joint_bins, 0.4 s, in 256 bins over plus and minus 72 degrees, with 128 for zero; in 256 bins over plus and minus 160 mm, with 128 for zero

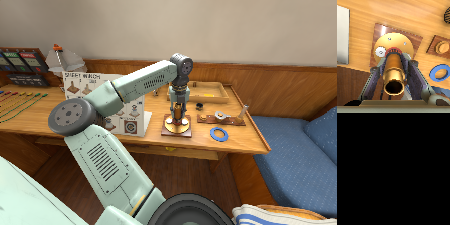R joints -80 104 75 109 71 99 -66, 639 175 943, 1 0 -100, 56 -83 1, 38. Torso joints 603. Base. Camera 231 35 1339, 67 31 -67, 42 -91 0

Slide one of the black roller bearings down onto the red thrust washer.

131 132 125 117 127 132 136 140 129 128 128 128
